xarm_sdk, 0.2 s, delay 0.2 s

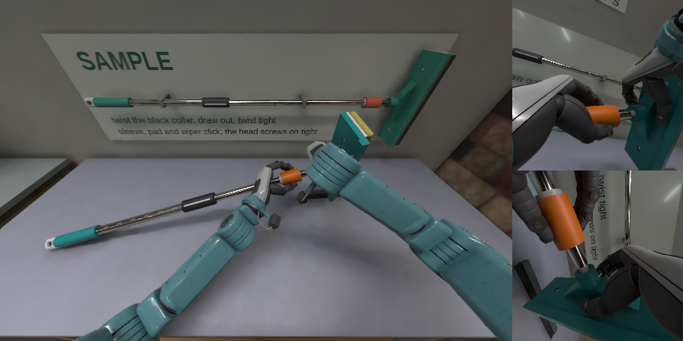R 556 -208 211, 34 -60 -72, 94 27 21, 46, tips 15 16 124, 21 78 125, 4 77 125. L 537 -102 185, 45 -85 -27, -81 -26 -53, 31, tips 15 -23 124, 22 -69 126, 5 -67 126. Base. Head 0 41. Camera 168 0 532, 75 0 -66, 0 -100 0
right.set_servo_cartesian([555.7, -208.0, 210.9, 164.0, 41.2, 95.6])
right.set_gripper_position(409)
right.move_thumb(15.3, 16.1, 124.0)
right.move_index(20.7, 77.6, 125.1)
right.move_middle(3.9, 77.0, 125.5)
left.set_servo_cartesian([536.9, -101.5, 184.6, -117.4, -53.6, -129.5])
left.set_gripper_position(272)
left.move_thumb(15.2, -22.5, 124.5)
left.move_index(21.8, -69.2, 125.7)
left.move_middle(4.7, -67.3, 125.6)
base.move(0.0, 0.0, 0.0)
head.move(0.1, 41.3)

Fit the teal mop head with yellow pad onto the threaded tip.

right.set_servo_cartesian([544.3, -188.1, 235.0, 162.9, 40.3, 95.3])
right.set_gripper_position(330)
right.move_thumb(15.3, 20.8, 124.0)
right.move_index(20.7, 72.8, 125.1)
right.move_middle(3.9, 73.2, 125.5)
left.set_servo_cartesian([536.6, -101.5, 186.3, -117.4, -53.6, -129.9])
left.set_gripper_position(137)
left.move_thumb(20.2, -59.5, 110.5)
left.move_index(19.8, -43.2, 116.7)
left.move_middle(5.1, -54.5, 120.6)
